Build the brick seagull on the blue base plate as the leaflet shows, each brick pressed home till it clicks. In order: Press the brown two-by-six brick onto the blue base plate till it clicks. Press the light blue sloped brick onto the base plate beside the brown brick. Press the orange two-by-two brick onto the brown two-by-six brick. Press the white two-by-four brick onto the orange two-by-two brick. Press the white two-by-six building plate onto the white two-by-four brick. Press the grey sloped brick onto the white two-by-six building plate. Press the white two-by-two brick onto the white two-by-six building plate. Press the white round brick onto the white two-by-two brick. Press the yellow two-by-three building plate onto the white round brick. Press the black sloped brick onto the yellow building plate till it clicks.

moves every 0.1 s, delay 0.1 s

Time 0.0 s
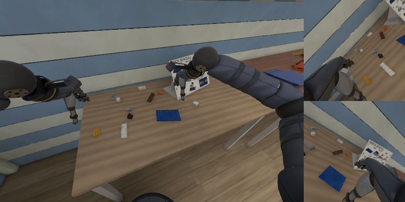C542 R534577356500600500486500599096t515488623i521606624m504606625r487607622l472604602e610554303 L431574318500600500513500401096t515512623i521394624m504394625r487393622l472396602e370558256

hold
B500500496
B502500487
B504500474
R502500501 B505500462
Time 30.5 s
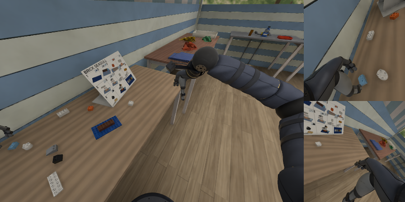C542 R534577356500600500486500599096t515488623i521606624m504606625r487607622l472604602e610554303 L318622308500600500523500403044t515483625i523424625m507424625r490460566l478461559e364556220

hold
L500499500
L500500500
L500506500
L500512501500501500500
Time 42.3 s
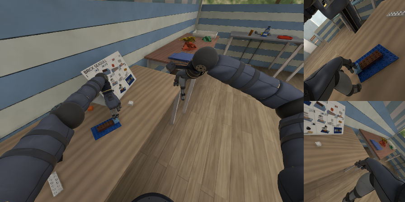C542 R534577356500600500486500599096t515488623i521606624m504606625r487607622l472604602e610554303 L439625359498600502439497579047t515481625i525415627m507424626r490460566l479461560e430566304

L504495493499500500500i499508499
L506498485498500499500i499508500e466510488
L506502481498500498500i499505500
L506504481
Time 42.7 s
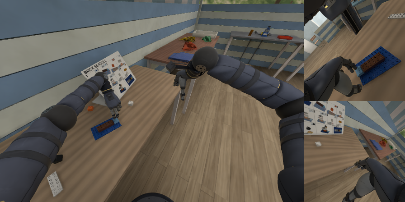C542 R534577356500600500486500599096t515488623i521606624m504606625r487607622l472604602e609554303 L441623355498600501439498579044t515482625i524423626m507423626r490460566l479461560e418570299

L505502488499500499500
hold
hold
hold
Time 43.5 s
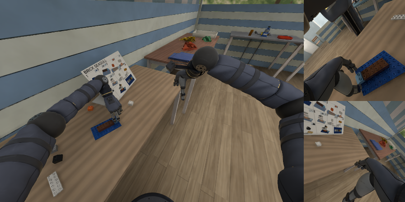C542 R534577356500600500486500599096t515488623i521606624m504606625r487607622l472604602e610554303 L443625350500600500437500578044t515482625i523424626m507423626r490460566l479461560e413573297

L500510499
L500509500t500496500i500505500m500505500
L500507500t500495500i500506500m500506500
L500505500t500495500i500506500m500506500
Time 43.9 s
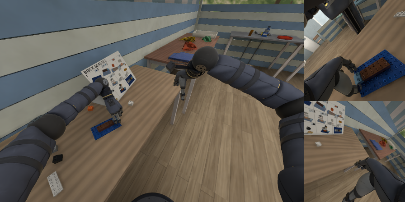C542 R534577356500600500486500599096t515488623i521606624m504606625r487607622l472604602e610554303 L443629350500600500436500577039t515480625i523426626m507426626r490460566l479461560e414575296

L500503500t500495500i500506500m500506500
Lt500495500i500506500m500506500
Lt500495500i500507500m500506500
Lt500496499i500503499m500502499
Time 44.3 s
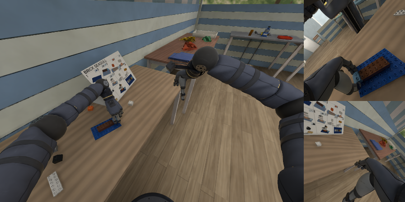C542 R534577356500600500486500599096t515488623i521606624m504606625r487607622l472604602e610554303 L443630350500600500436500577029t515476625i523433626m507432626r490460566l479461560e414575296

Lt501490498i500503499m499503498r500500499l500499498
Lt502485496i499505498m499505497r500500497l501500497
Li499506498l501500497
L500499499t501485497i499508498m500508498r500500497l501499497
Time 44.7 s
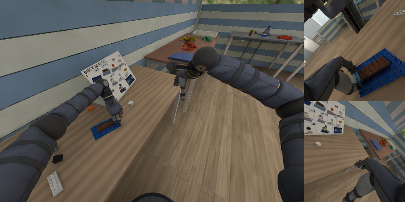C542 R534577356500600500486500599096t515488623i521606624m504606625r487607622l472604602e610554303 L443630350500600500436500577027t515475625i524433626m506433625r490460564l479461558e414575296

L500498499t501486497i499509498r500500497l501500497
L499499499l500500498
L498499499r500500497l500500498
hold
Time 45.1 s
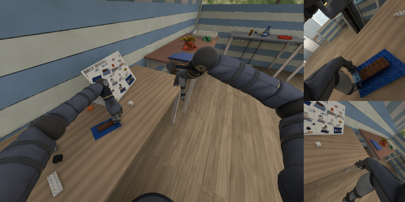C542 R534577356500600500486500599096t515488623i521606624m504606625r487607622l472604602e610554303 L443629349500600500436500577027t515475625i523434626m506433626r491460560l479461554e413575296

L500501500r499499497l500499498
L500503500
L500503500
Lr500499499l500499499
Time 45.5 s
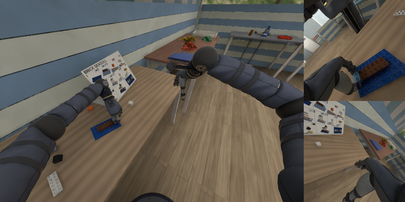C542 R534577356500600500486500599096t515488623i521606624m504606625r487607622l472604602e609554303 L443630349500600500436500577027t515475625i523434626m506433626r490459557l479460552e413575296

hold
hold
L500500500t500492499i500504499m500503499
L500499500t499500500i500501500m500501500
L500496500t500501500i500498500m500498500
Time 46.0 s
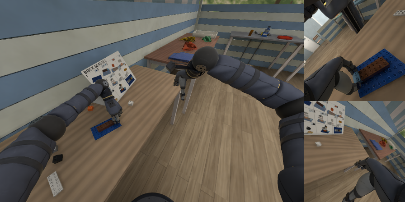C542 R534577356500600500486500599096t515488623i521606624m504606625r487607622l472604602e610554303 L443630349500600500436500577028t515477625i524434626m507433626r490459557l478459552e413575296

L500492500t500502500i500497500m500497500
L499488501t501503500i500496500m500496500
L499487502t500505500i500493500m500494500r500501502l500501502
L497491507501500500500t500503500i500495500r500503503l500502504
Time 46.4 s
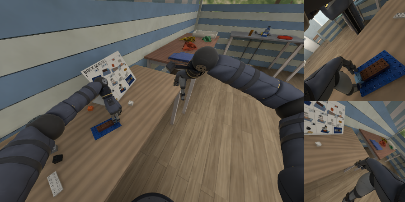C542 R534577356500600500486500599096t515488623i521606624m504606625r487607622l472604602e610554303 L442625350500600500436500577039t515481625i524427626m507427626r490459558l478459553e413573296

L495496513502500501500t500501499m500497499r500501506l500501503
L495500515502500502500r500500504l501502503
L496503513r500500503l501501503
L497504507r500500502
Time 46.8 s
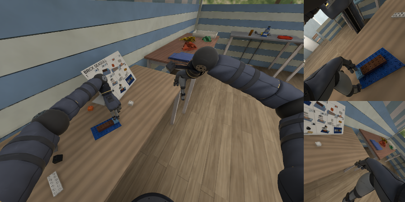C542 R534577356500600500486500599096t515488623i521606624m504606625r487607622l472604602e609554303 L440625356498600502436497576040t515481624i524426626m507426625r490461563l479461557e419570300

L499506502r500500502
L499507500r500500502l500500502
L499507500r500500502
L499509500r500499501
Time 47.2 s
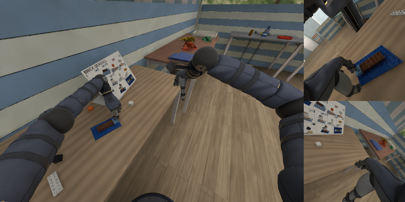C542 R534577356500600500486500599096t515488623i521606624m504606625r487607622l472604602e609554303 L440627356498600502436497576040t515481624i524426626m507425625r490461565l479461559e422570301

L499510501r500499501
L499512501i500499500
L498515501501500501500
L497518502i500497500
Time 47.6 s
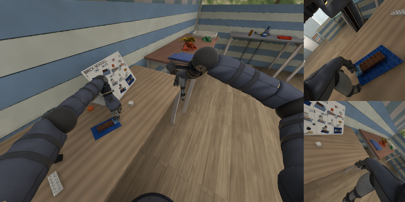C542 R534577356500600500486500599096t515488623i521606624m504606625r487607622l472604602e609554304 L440628357498600502436498577039t515481624i523428624m507425625r490460566l479461559e423570302

L497520503i501497501
Li501496502
L496519503
Li500495503
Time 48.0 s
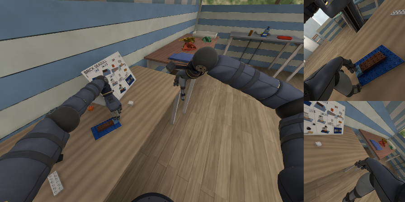C542 R534577356500600500486500599096t515488623i521606624m504606625r487607622l472604602e609554304 L440628357499600501436499577039t515481624i524429623m507425625r490460566l479461559e425570303

Li501494503
hold
L496516503i501493503
L496512503i501492503
L496508503i501492503
L496504502i501492502
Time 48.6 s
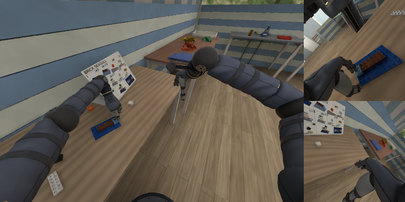C542 R534577356500600500486500599096t515488623i521606624m504606625r487607622l472604602e609554304 L440627357498600501436498577040t515481624i524427625m507425625r490460566l479461559e424570302

L497501501
L499499501
L499496500
L500494500t500502500i500497499m500498500
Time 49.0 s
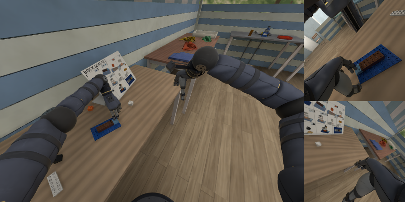C542 R534577356500600500486500599096t515488623i521606624m504606625r487607622l472604602e610553303 L439627357498600502436497577043t515481624i524421627m507425625r490460566l479461559e422569301

L500491500i499502498
L500489500500499500500i499504498
L499487500500495500500
L498486501500490500500e486494496
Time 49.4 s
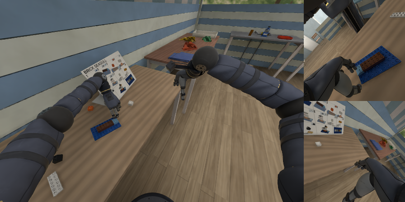C542 R534577356500600500486500599096t515488623i521606624m504606625r487607622l472604602e609553303 L439622357497600502434496575044t515482624i524423625m507424625r490460566l479461559e420568300

L496486501500486499500
L493488502500483499500
L489491502500482500500
L487492502500482500500
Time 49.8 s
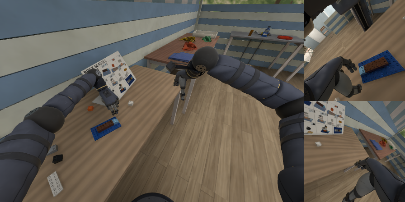C542 R534577356500600500486500599096t515488623i521606624m504606625r487607622l472604602e610554303 L436616358497600502417496556044t515483624i524424625m507424625r490460566l479461559e412567297

L487494502500482499500
L486495501500481499500
L486496501500481500500
L485497501500482500500
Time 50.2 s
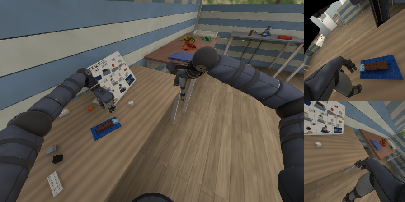C542 R534577356500600500486500599096t515488623i521606624m504606625r487607622l472604602e610554303 L430614358497600501406497534044t515483624i524424625m507424625r490460566l479461559e403569292

L485497502500482500500
L485497502500482500500e482500487
L485498502500482499500e482500486
L485498502500482499500e483501485
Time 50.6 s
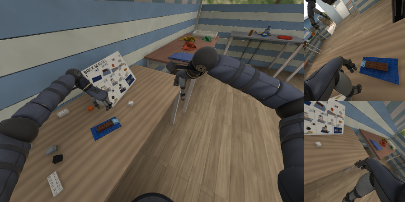C542 R534577356500600500486500599096t515488623i521606624m504606625r487607622l472604602e610554303 L424613359497600500400497507044t515483624i524424625m507424625r490460566l479461559e395569286

L485499502500482500500
L485499502501482500500
L486499502501482500500
L485499502500481500500
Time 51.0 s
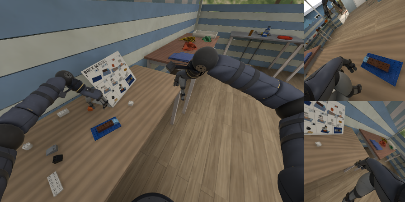C542 R534577356500600500486500599096t515488623i521606624m504606625r487607622l472604602e610554303 L417612360498600500402498479044t515483624i524424625m507424625r490460566l479461559e388570280

L485499503500481500500
L485500504501482500500
L486501504501482499500
L486501504500482499500
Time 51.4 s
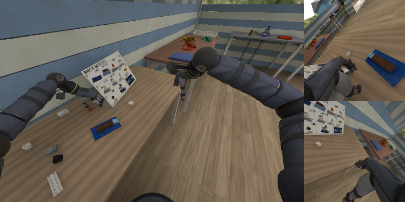C542 R534577356500600500486500599096t515488623i521606624m504606625r487607622l472604602e610554303 L411612361498600499412498452044t515483624i524424625m507424625r490460566l479461559e384571274

L485500504500482500500
L486501505500482500500
L486501505500482500500e492496491
L487501506501482500500
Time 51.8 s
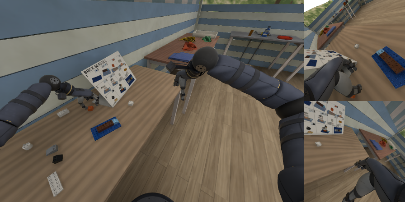C542 R534577356500600500486500599096t515488623i521606624m504606625r487607622l472604602e610554303 L405613363499600499429499430044t515483624i524424625m507424625r490460566l479461559e380570270

L486501506501481500500
L487503506500482500500
L487503508500482500500
L489503509501482500500
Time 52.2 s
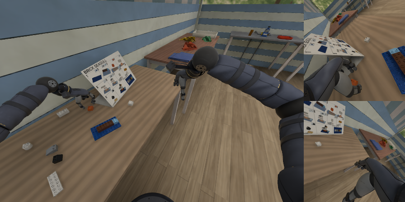C542 R534577356500600500486500599096t515488623i521606624m504606625r487607622l472604602e610554303 L398613366500600499451499413044t515483624i524424625m507424625r490460566l479461559e379570268

L489503509501482500500
L490504509500482500500
L491504510500481500500
L491505511500481501500
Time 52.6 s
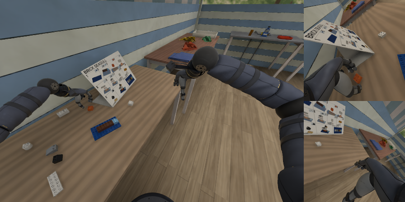C542 R534577356500600500486500599096t515488623i521606624m504606625r487607622l472604602e610554303 L394615370500600499478499403044t515483624i524424625m507424625r490460566l479461559e379570268

L492505512501482501500
L493506512501482500500
L495508511500483500500
L496509510500484500500e507499509
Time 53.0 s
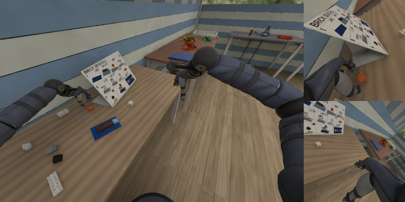C542 R534577356500600500486500599096t515488623i521606624m504606625r487607622l472604602e610554303 L390618375500600500506500400044t515483624i524424625m507424625r490460566l479461559e382571272

L497510507501488500500
L499509505501492500500
L500506502
hold
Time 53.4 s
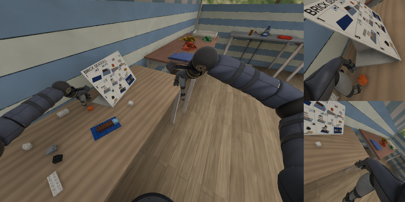C542 R534577356500600500486500599096t515488623i521606624m504606625r487607622l472604602e610554303 L389622378500600500521500402044t515483624i524424625m507424625r490460566l479461559e384571274

hold
L500506499
L500512499500499500500
L500517500
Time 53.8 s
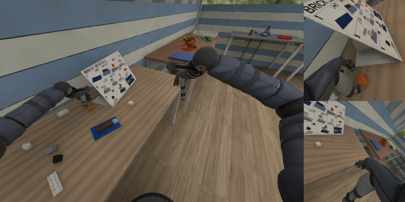C542 R534577356500600500486500599096t515488623i521606624m504606625r487607622l472604602e609554303 L389624378500600500522500402044t515483624i524424625m507424625r490460566l479461559e384572274

L500518501
L500515500
L500511500t500496500i500503500m500504500
L500508500t500495500i500504500m500505500
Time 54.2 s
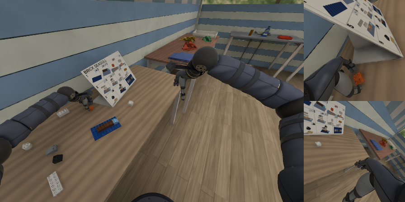C542 R534577356500600500486500599096t515488623i521606624m504606625r487607622l472604602e610554303 L389630378500600500522500403044t515483624i523424625m507424625r490460566l479461559e385575274

L500505499i500504500m500505500
Lt500496500i500504500m500505500
L500500500m500505500
Lt500497500i500503500m500505500
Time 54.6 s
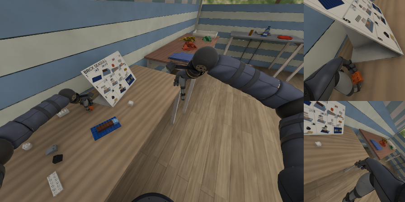C542 R534577356500600500486500599096t515488623i521606624m504606625r487607622l472604602e610554303 L389632378500600500522500403032t515477624i523430625m507431625r490460566l479461559e385576274

Lt500497500i500503500m500505500
Lt500501500i500503500m500499500
Li500503501
Li500504501
